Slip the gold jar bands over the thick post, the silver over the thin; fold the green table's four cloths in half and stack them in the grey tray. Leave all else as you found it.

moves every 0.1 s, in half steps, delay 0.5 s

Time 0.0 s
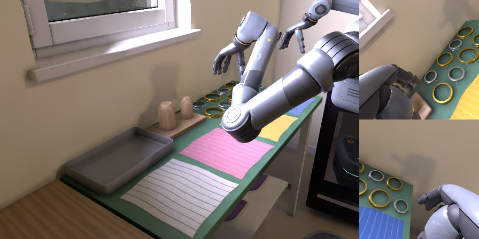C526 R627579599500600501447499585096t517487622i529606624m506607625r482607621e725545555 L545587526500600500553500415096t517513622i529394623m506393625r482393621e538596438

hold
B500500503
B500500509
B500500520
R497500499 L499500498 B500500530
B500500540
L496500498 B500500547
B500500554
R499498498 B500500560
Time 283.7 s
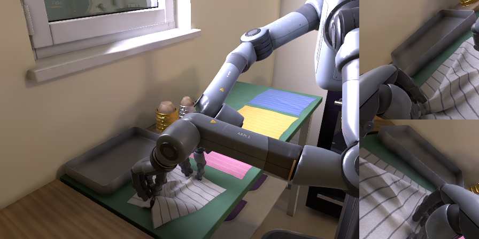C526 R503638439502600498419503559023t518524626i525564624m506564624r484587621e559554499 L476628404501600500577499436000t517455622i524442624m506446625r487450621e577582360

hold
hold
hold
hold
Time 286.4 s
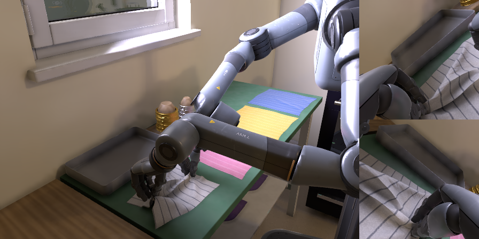C526 R502637440503600496419505559000t517542625i525559625m506556626r485575621e559554500 L476628404501600500577499436000t517455622i524442624m506446625r487450621e577582360

hold
hold
R502494503500498500500
R505484504
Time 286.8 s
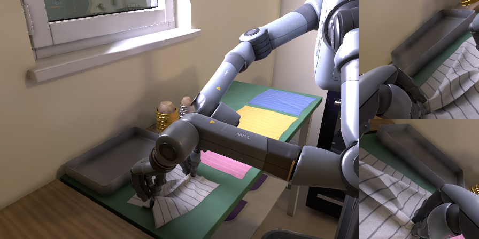C526 R502637440503600497419505559000t516543624i524556625m506556626r487557622e559554500 L476628404501600500577499436000t517455622i524442624m506446625r487450621e577582360

R505478504501498502500
R502476503
R501476502503498501500
R503478501503496501500
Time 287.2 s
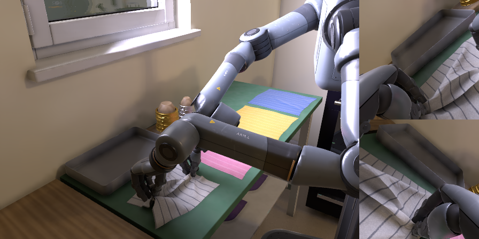C526 R502637440504600497419505559000t516544624i524556625m506556626r487547621e559554500 L476628404501600500577499436000t517455622i524442624m506446625r487450621e577582360

R504478502
R502480503
R501488502500498500500
R500496500
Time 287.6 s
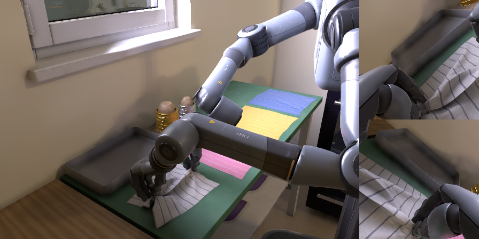C526 R503633441503600498418503558000t516544624i524556625m506556626r487547621e557551503 L476628404501600500577499436000t517455622i524442624m506446625r487450621e577582360

hold
hold
hold
R501484502501502502500 L498484501501500502500
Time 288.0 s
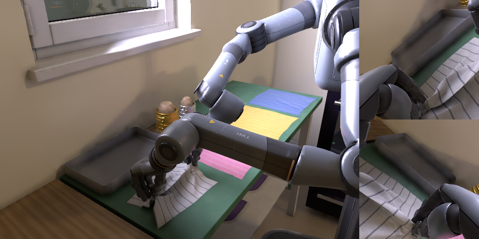C526 R503628441502600499417502556000t516544624i524556625m506556626r487547621e556549505 L476628404501600500577499436000t517455622i524442624m506446625r487450621e577582360

R500468504502502503500 L497466502
R501450509503500505500 L498450504502500503500
R500438512503500505500 L494436506503500505500
R498428515504500507500e490466522 L492428510504500507500
R494424517508500509500e492464521 L489424513508500509500
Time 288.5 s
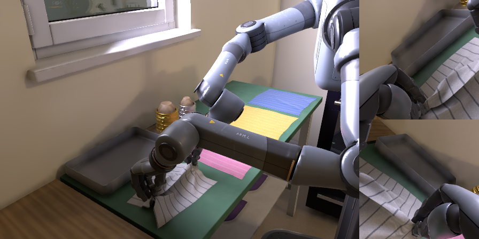C526 R503628441502600499417502556000t516544624i524556625m506556626r487547621e556548505 L476628404501600500577499436000t517455622i524442624m506446625r487450621e577582360

R489428521510502513500 L486428515509500511500
R484434524511502514500 L481434523511502514500
R475446532512500516500 L472446531514502515500
R465462539512500516500 L463462536513500513500
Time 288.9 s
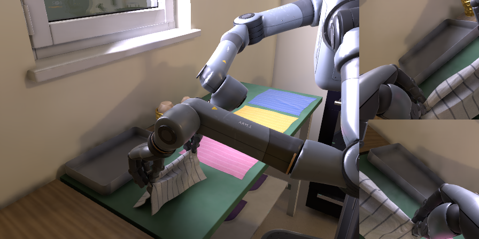C526 R503616443498600501417497556000t516544624i524556625m506556626r487547621e554542508 L475616405497600502577503436000t517455622i524442624m506446625r487450621e576581358

R455478546511500514500 L454480544513498513500
R447490548511500514500 L445492549512500516500m500513493
R443496553510500517500e500496516 L442498551512500516500t506467480
R443498553510500517500e501502518 L442498551512500516500
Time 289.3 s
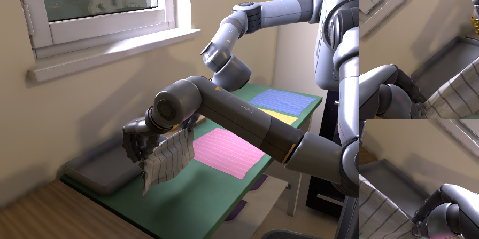C526 R500600448487599508418485556000t516544624i524556625m506556626r487547621e552534512 L471600410488599510575516436000t517455622i524442624m506446625r487450621e574580358

R443500553512500516500e500498512 L445498552514500515500e467518546
R445500552512500516500e499486503 L445500552512500516500
R444502550509500515500e498480497 L444504550511500514500
R441506549508500514500i498475488 L443506548510500513500
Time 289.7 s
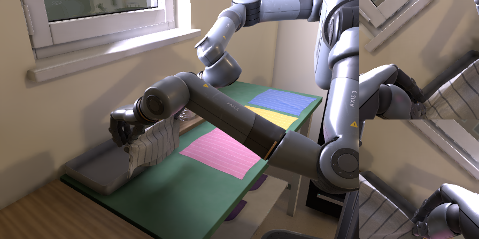C526 R489595458476596517421471554000t516544624i524556625m506556626r487547621e552528515 L459596420477596519573530438000t517455622i524442624m506446625r487450621e567582363

R443514548506500510500 L441512549509498511500
R443516548505500509500 L441518549507498508500
R443520548505500509500e500512484 L443520548505500509500
R442522547505500509500e501512478 L443520548505500509500
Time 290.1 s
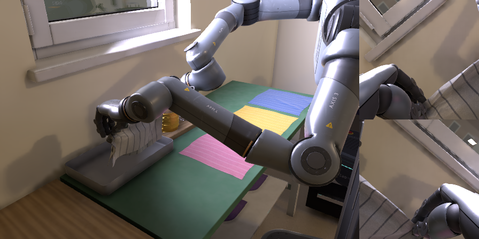C526 R476595470464590524425457551000t516544624i524556625m506556626r487547621e552527517 L446596432467590528569543441000t517455622i524442624m506446625r487450621e559586373

R446518542504500507500 L447520544506500506500
R453518538503500505500 L453518538504500507500
R465514531503498505500 L465514531503498505500
R476510522 L476510522502498503500
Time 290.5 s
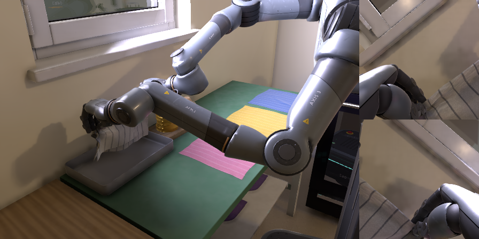C526 R462598482458586529429449549000t516544624i524555625m506556625r487547621e552528517 L433599443461586533566551445000t517455622i524442624m506446625r487450621e550586383

R489506509501500502500 L487504510
R498502501501500502500 L497500502501500502500
hold
hold
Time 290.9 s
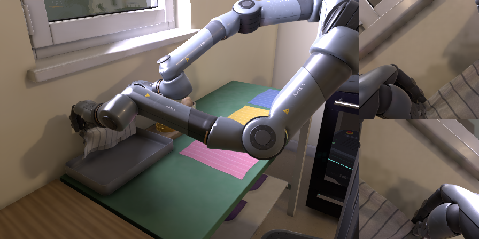C526 R450602491454583532432444547000t516544624i524555625m506556625r487547621e552532512 L421603452457583536563556446000t517455622i524442624m506446625r487450621e541583392

hold
hold
hold
hold
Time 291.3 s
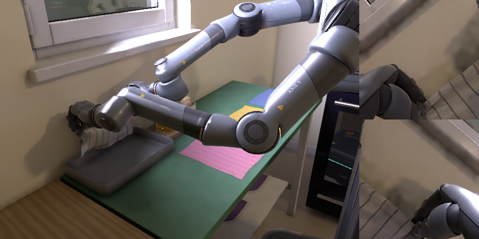C526 R448603493453582532432443546000t516544624i524555625m506556625r487547621e552535511 L419604454456582537563557447000t517455622i524442624m506446625r487450621e538581396

hold
hold
hold
hold
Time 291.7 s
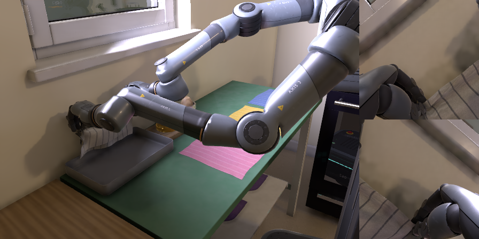C526 R448603493453582532432443546000t516544624i524555625m506556625r487547621e552535511 L419604454456582537563557447000t517455622i524442624m506446625r487450621e538581396

hold
hold
hold
hold
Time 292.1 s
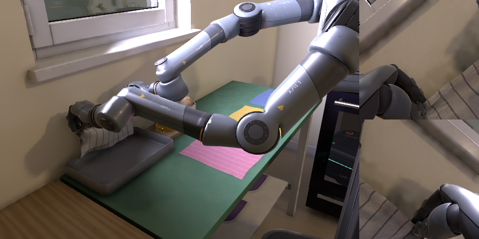C526 R448603493453582532432443546000t516544624i524555625m506556625r487547621e552535511 L419604454456582537563557447000t517455622i524442624m506446625r487450621e538581396

hold
hold
hold
hold
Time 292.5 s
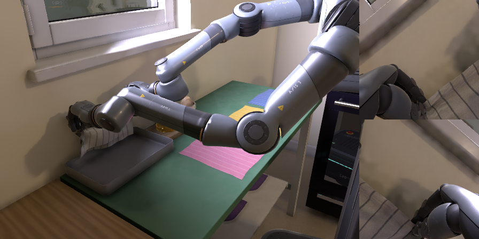C526 R448603493453582532432443546000t516544624i524555625m506556625r487547621e552535511 L419604454456582537563557447000t517455622i524442624m506446625r487450621e538581396

hold
R500502500 L502502499
R502506499 L502506499
R502510499 L503510501
R503510501 L503512501
R503510501 L503512501
R504510500 L503510498
R503510498e502514503 L503510498
R503510498e502516503 L503510498
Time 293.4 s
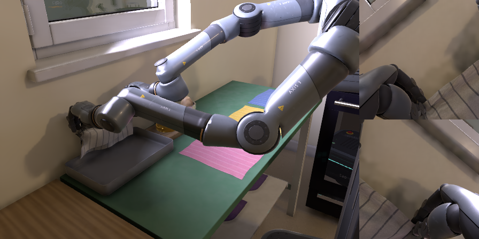C526 R448604493453582532432443546000t516544624i524555625m506556625r487547621e552535510 L419604454456582537563558447000t517455622i524442624m506446625r487450621e538581396

R503512501e502512499 L503512501
R503510501e501514502 L503510501
R503510498 L503510498
R505508497 L505508497499500498500
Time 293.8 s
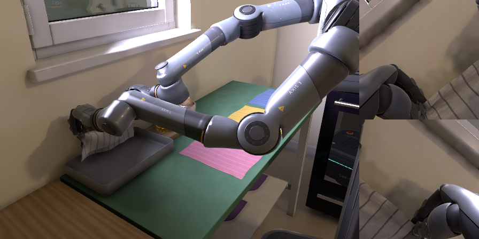C526 R449606493453582532432443546000t516544624i524555625m506556625r487547621e553537510 L419607454456582537563557447000t517455622i524442624m506446625r487450621e539582396

R507508496499500498500 L506508494
R507510496 L506508494499500498500
R505510497e504510502 L505508497
R505508497499500498500e502510503 L505508497
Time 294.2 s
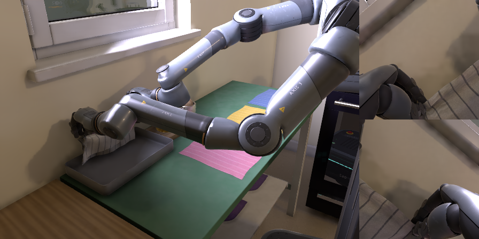C526 R449609492453582532432443546000t516544624i524555625m506556625r487547621e553540510 L420609454456582537563557447000t517455622i524442624m506446625r487450621e539583395

R505508497e503508505 L505508497499500498500
R505508497497500499500e500512504 L507508496
R507508496 L507508496497500499500
R507508496499500498500 L505508497497500499500
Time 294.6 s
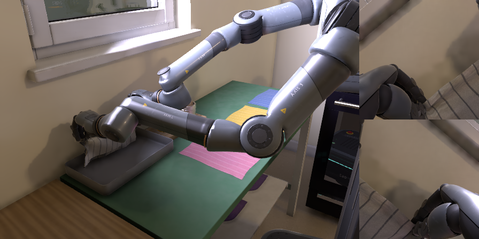C526 R450611492453583532432444546000t516544624i524555625m506556625r487547621e553541510 L421611453457583536563556447000t517455622i524442624m506446625r487450621e540583395

R506508494 L505508497499500498500
R506508494499500498500 L506508494499500498500
R505508497 L506506494499500498500
R507508496499500498500 L507508496
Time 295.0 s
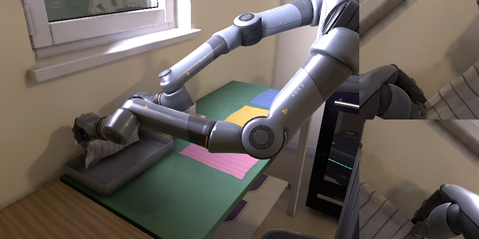C526 R451613491454583531431445547000t516544624i524555625m506556625r487547621e554543511 L422613452458583536564555447000t517455622i524442624m506446625r487450621e541584394

R507506496499500498500 L507508496499500498500
R507508496499500498500 L507508496498500497500
R507508496498500497500 L505506497
R507508496 L505508497497500499500
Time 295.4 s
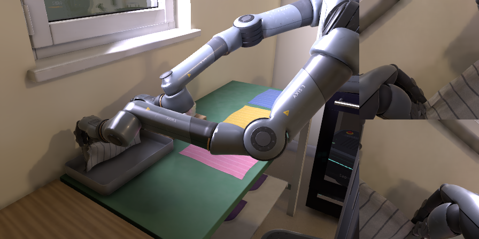C526 R453615490455584530431446547000t516544624i524555625m506556625r487547621e554544511 L424615451458584535564554446000t517455622i524442624m506446625r487450621e542584394

R505508497499500498500 L507508496497500499500
R507508496499500498500 L507508496499500498500
R507506496496500498500 L506506494498500497500
R507506496 L506506494
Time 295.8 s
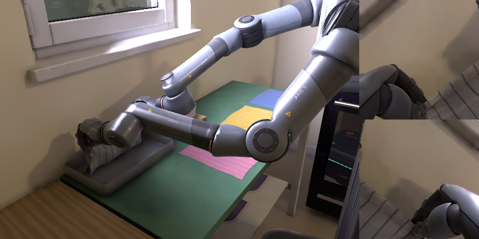C526 R454616489456585530430447548000t516544624i524555625m506556625r487547621e554545511 L425617450460585534565552445000t517455622i524442624m506446625r487450621e543585393

R505508497499500498500 L505508497499500498500
R504508495499500498500 L505508497499500498500
R506506494498500497500 L507508496499500498500
R507506496 L506508494499500498500
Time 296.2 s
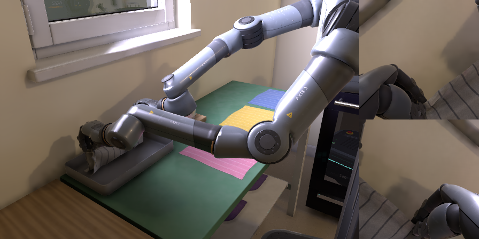C526 R455618488458586529429449548000t516544624i524555625m506556625r487547621e555545511 L426619449461586532566551445000t517455622i524442624m506446625r487450621e544586392

R507508496499500498500 L506506494496500498500
R507508496499500498500 L507506496
R507508496499500498500 L507508496499500498500
R507508496498500497500 L507508496499500498500
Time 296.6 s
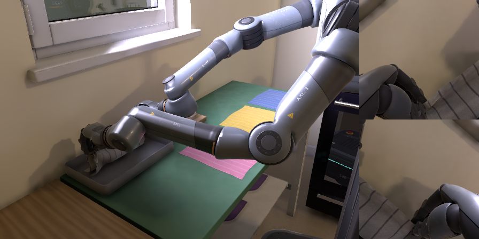C526 R457620487459587527428451549000t516544624i524555625m506556625r487547621e555546511 L428621448462587531567549444000t517455622i524442624m506446625r487450621e545586392

R507508496 L507508496498500497500
R505508497499500498500 L507508496
R507508496499500498500 L504508495499500498500
R506508494498500497500 L504508495499500498500
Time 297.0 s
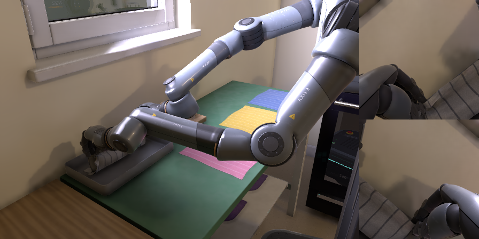C526 R458622486461588526427453550000t516544624i524555625m506556625r487547621e555547511 L429622447464588530567547443000t517455622i524442624m506446625r487450621e546586391

R506506494 L507506496499500498500
R507506496499500498500 L507506496496500498500
R507506496499500498500 L507506496
R507508496498500497500 L507506496499500498500
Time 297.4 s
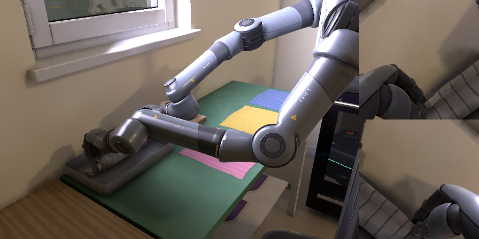C526 R459624485462589525426454550000t516544624i524555625m506556625r487547621e555547511 L431624446465589529568545443000t517455622i524442624m506446625r487450621e547587390

R507508496 L506508494499500498500
R507506496499500498500 L506508494498500497500
R506506494499500498500 L507508496
R507508496496500498500 L507506496499500498500
